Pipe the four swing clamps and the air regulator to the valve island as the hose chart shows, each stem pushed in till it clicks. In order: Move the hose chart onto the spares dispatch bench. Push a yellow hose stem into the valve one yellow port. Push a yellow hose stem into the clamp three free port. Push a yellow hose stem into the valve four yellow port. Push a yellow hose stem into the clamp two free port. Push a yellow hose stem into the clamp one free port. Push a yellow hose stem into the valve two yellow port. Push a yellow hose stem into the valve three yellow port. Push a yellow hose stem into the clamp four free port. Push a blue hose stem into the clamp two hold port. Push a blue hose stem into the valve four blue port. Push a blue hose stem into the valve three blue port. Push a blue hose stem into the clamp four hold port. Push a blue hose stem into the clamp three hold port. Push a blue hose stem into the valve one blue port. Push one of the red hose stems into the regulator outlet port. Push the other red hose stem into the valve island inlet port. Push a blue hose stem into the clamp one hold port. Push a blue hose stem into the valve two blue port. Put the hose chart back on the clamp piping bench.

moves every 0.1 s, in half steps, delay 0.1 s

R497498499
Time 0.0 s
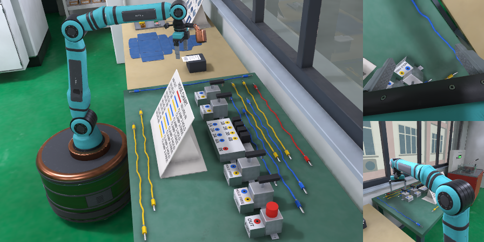C534 R487696708500600500535500594110

R498494494503504501500
R500490487505512502500
R502480471511524507500
R504470455514538509493
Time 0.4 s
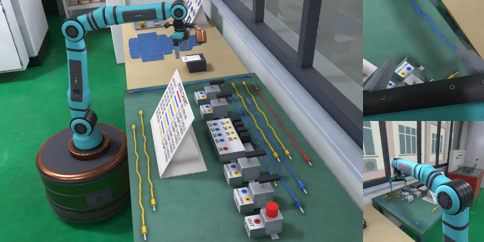C534 R487696707499600502538499592110

R507460440521550513500
R510456429527560514489
R511452424530564515500
R511448422532564514491
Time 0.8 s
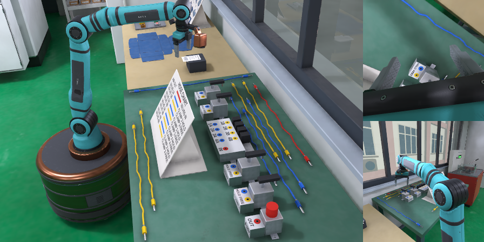C534 R489690697494599516564491577092

R513448422533564514500
R513446419532564513497
R514450422532562512500
R514452429531558508500
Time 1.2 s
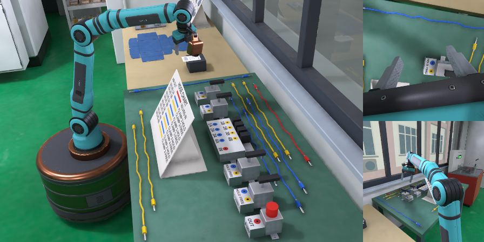C534 R492681684497593536588486545080

R511460442526548504500
R507468457519536502500
R503480475513522501500
R502490488506512500500
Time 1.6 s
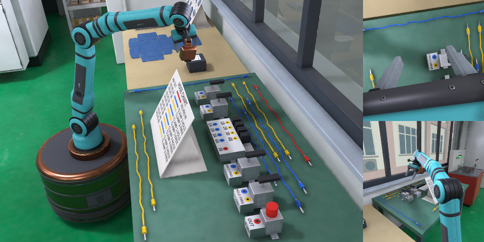C534 R494675674506587549597484517080

hold
hold
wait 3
R497496503
hold
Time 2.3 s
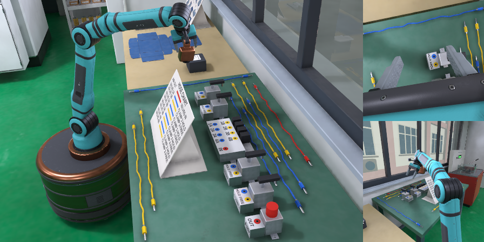C534 R494674673508586550598484513080

hold
hold
R498498499
R499496489496500501500
R500496473489500503500
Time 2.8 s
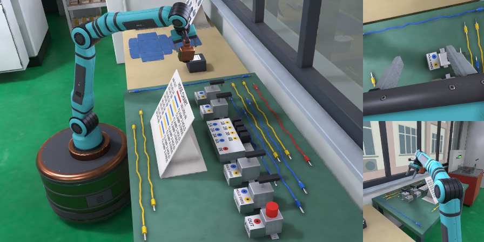C534 R494674673507586550598484513080

R502494444476500503500
R504492416465500505500
R507488388453498505500
R507488369446498508495
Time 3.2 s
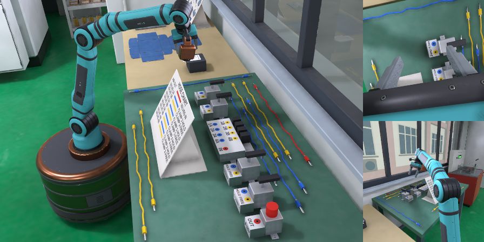C534 R495673663506593537598488515080

R509488358441496511500
R507486353441496512490
R507484352443494515500
R507484352443494518492
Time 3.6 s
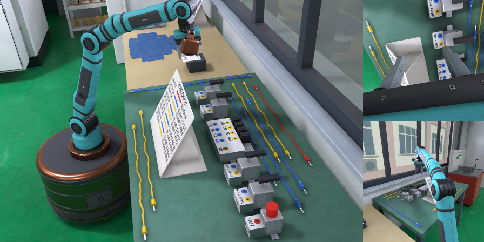C534 R497671639500600506598499520068

R507484350442494522500
R507486351444494528494
R501492352446494531500
R497500354448494535496
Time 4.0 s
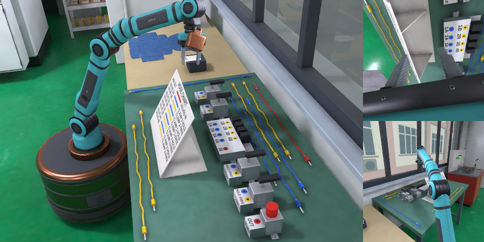C534 R498669614487596474596519520054

R488512364454494535500
R480526376459494535500
R473538403468494530500
R469544429478496524500
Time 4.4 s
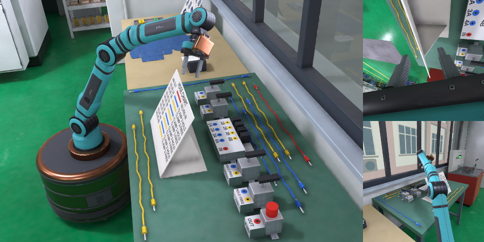C534 R496672591471582451590542516050

R474538458
R479530479494498506500
R488516493
hold
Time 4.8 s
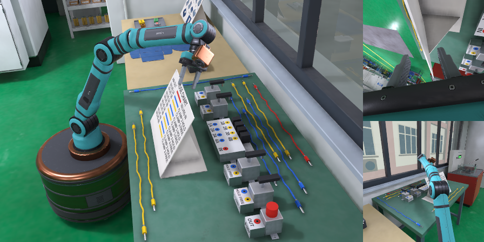C534 R492679583465575444586550514050

hold
hold
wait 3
R494504502
R490510500
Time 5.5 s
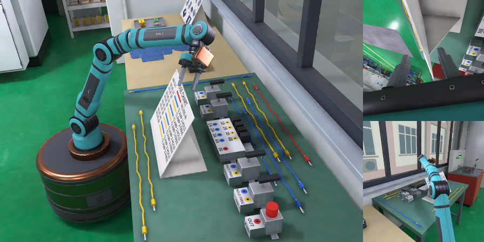C534 R492680583465575444586550514050

R482522501498500500500
R478532499
R474540499
R474540499
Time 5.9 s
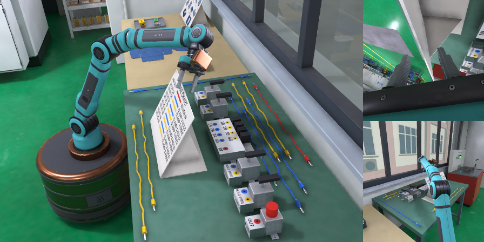C534 R489684583465575444585550514050

R478534499
R482522501
R488512501
hold
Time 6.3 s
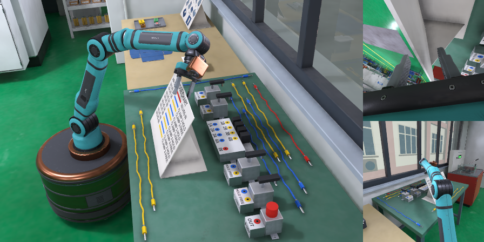C534 R486689582465575444585550514050

hold
hold
R498498502500500500495
hold
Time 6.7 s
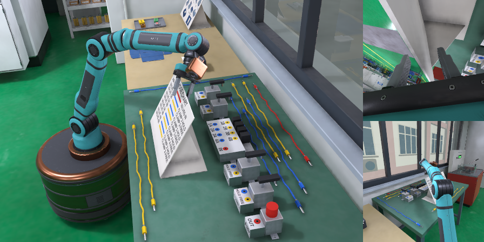C534 R486690582465575444585550514050

R498498502500500500495
hold
R498496502500500500495
hold
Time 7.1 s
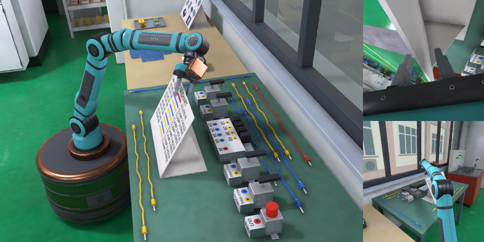C534 R486690582465575444585550514040

R500496502500500500495
hold
R498498502500500500495
hold
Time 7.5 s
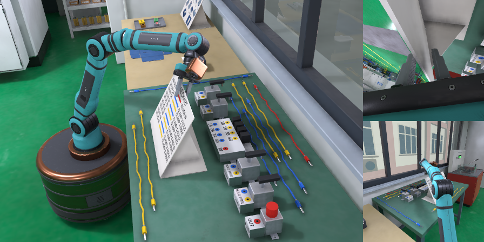C534 R486690582465575444585550514025

R498496504500500500495
hold
R500496502498500500495
R498498502
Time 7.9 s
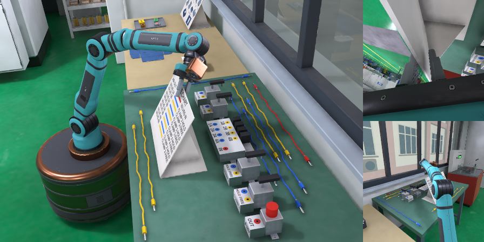C534 R486690582465575444585550514020

R498498502500500500495
hold
R498496502500500500497
hold
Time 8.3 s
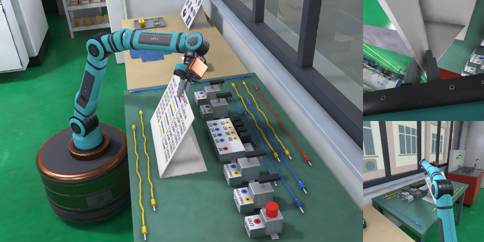C534 R486690582465575444585550514010

R498498502500500500497
hold
hold
hold
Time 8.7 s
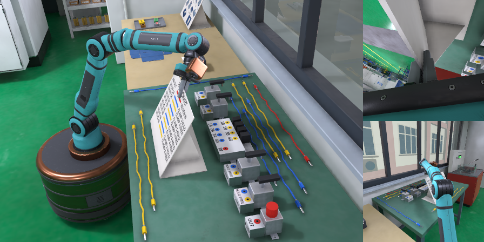C534 R486690582465575444585550514003

R498486502
R496472504500500500505
R495446514498498500500
R489426529498494500500
R483412555498490500500
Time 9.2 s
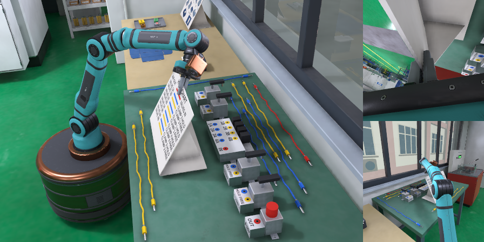C534 R485686583465575444585550514003

R475410577498484500500
R467418603498478500500
R462434620498474500500
R458450633500472500500
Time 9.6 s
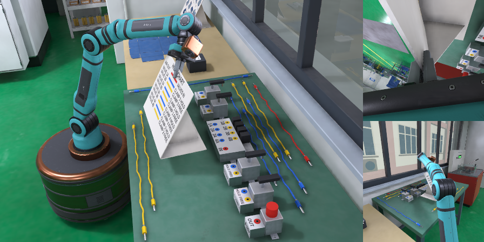C534 R481671599473575439583550524003

R457464637500470500500
R455474640500470500500
R454480639500468500500
R454484640502468500500
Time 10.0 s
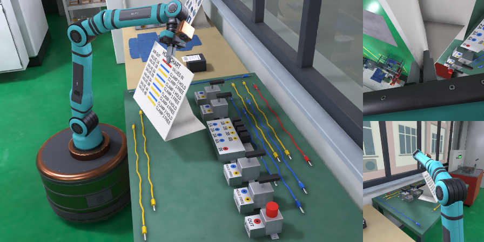C534 R473666622484574435578550538003

R453488639502466500500
R453494640502466501500
R454496639500466500500
R454500639499466502500
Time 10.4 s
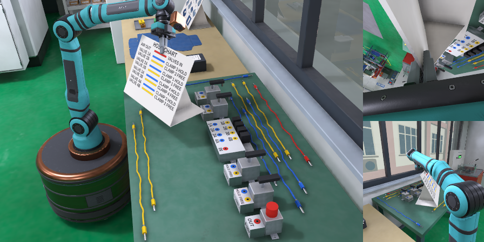C534 R466665645498575434568550554003

R453500637499464502500
R454502639499464502500
R451502639502464501500
R453502638502464501500
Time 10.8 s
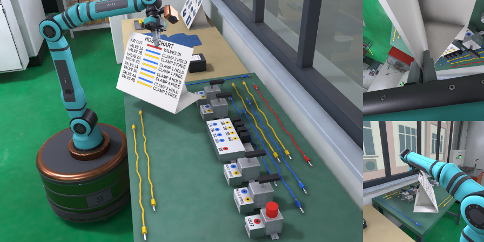C534 R459666666510574434557550565003

R453500638500464500500
R454500638500464500500
R452500638500464500500
R454502638501464501500
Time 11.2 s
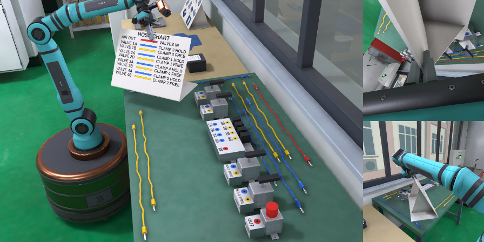C534 R452666689523575438542550576003

R453502638501464502500
R454504639500464500500
R455506639500464500500
R456510639500466500500
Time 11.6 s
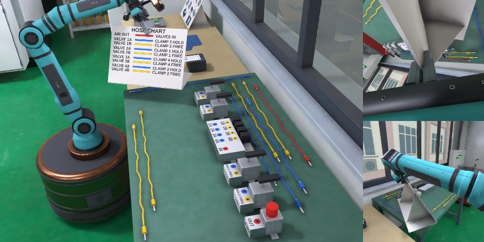C534 R443667716537575445523550584003

R457514639501466502500
R458518640501468502500
R460524638500468500500
R462532639498470501500
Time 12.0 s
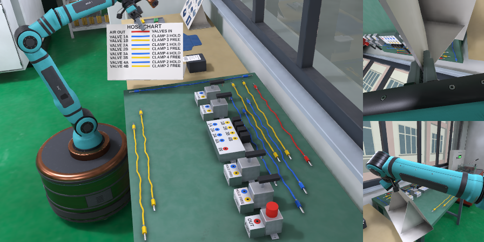C534 R437670736546575453508550586003

R464542635498470501500
R469556627499474502500
R473568613500476500500
R481580590500482500500
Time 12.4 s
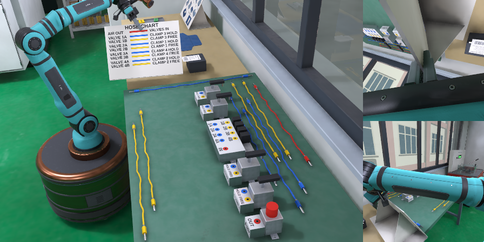C534 R431678758553575461493550586003

R485588564500488500500
R492586539498492500500
R496578520
R499560508
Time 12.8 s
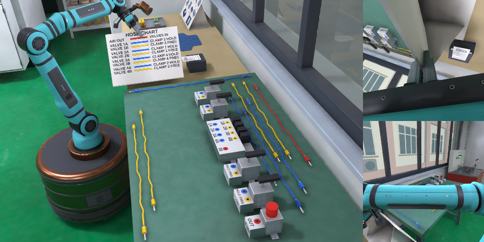C534 R429693768556575465487550585003

R498540502
R498520500
hold
hold
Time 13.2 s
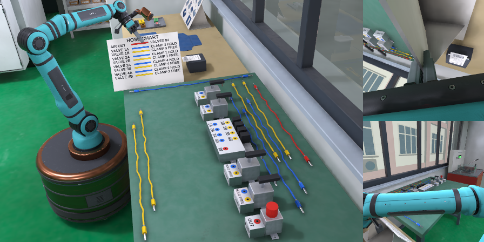C534 R429700769556575465486550585003

hold
hold
hold
R496496498
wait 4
R498500500
R498504500
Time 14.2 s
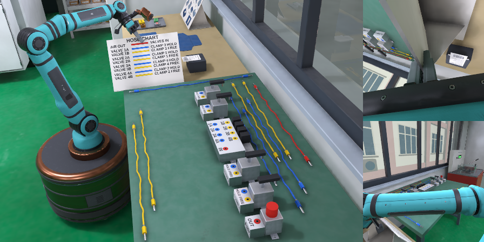C534 R429700769556575465486550585003

R498508500
R498510500
R498510500
R498512500
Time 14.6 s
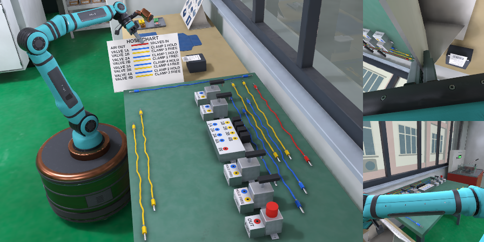C534 R429702769556575465486550585003

R498512498
R498496500
R498496500
hold
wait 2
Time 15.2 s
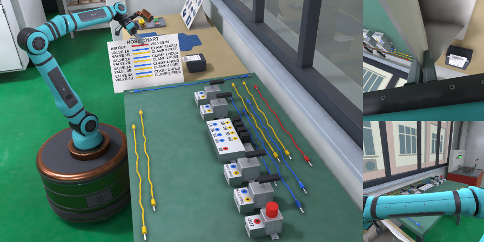C534 R430703769556575465486550585003

hold
R498498500500500500540
R498498498500500500540
R498498498500500500540
R496498500500500500524
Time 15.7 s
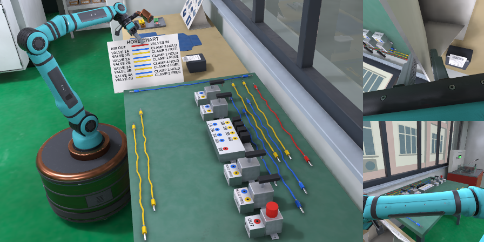C534 R429703769556575465486550585037

hold
hold
R498498500
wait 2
R496486506
R497472514
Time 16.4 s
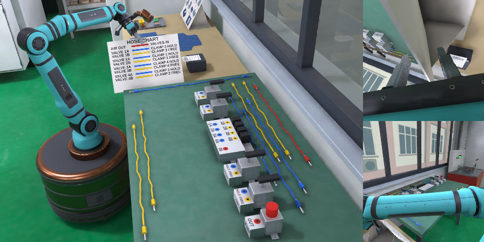C534 R429703769556575465486550585050

R503446526502504502500
R516426531506510504500
R541418524512518507500
R571422510521528511500
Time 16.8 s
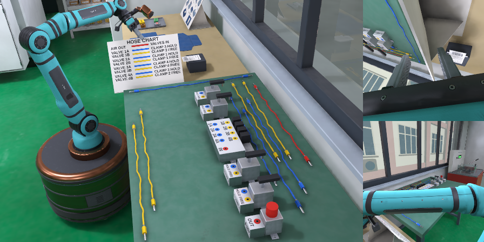C534 R430696772555576465487549586050

R599440486527538514500
R617460466532544517500
R628484448533548518500
R631500438533548516497
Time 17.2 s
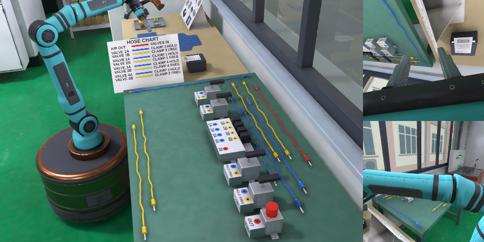C534 R448685771539586468504533594050

R630514430532548515500
R627522426531548514496
R626530423530550515500
R624536422529550515500
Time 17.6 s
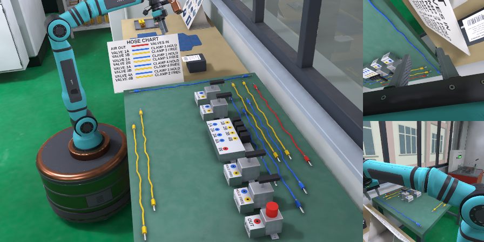C534 R467687761524594476526518595046

R624540420529548516500
R622540419528548515496
R623540416527548514500
R622540417527548516500
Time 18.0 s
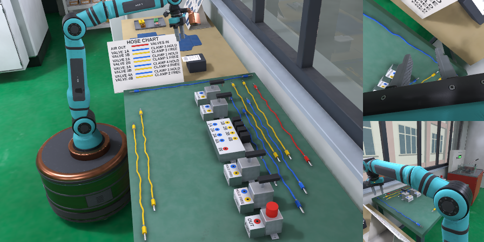C534 R489693748509599488551506586042

R623540418528546517500
R622542419527546517496
R622544419526546516500
R622544420529548516500
